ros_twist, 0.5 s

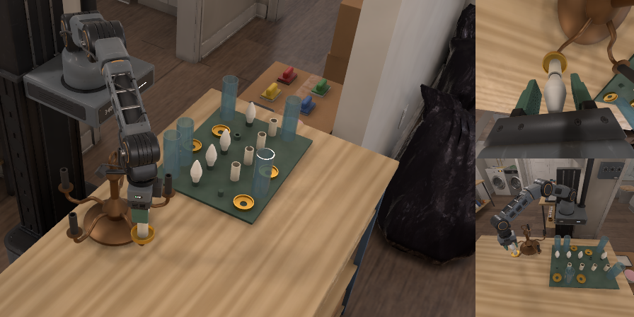R 546 -375 179, 0 0 -100, -46 89 0, 53. Base. Camera 1191 -1239 1259, -33 69 -64, 87 49 9

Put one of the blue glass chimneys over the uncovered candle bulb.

twist: {linear: {x: 0.010, y: 0.026, z: 0.106}, angular: {x: -0.02, y: 0.00, z: 0.10}}
gripper: {position: 0.070}
cmd_vel: {linear: {x: 0.000, y: 0.000}, angular: {z: 0.000}}
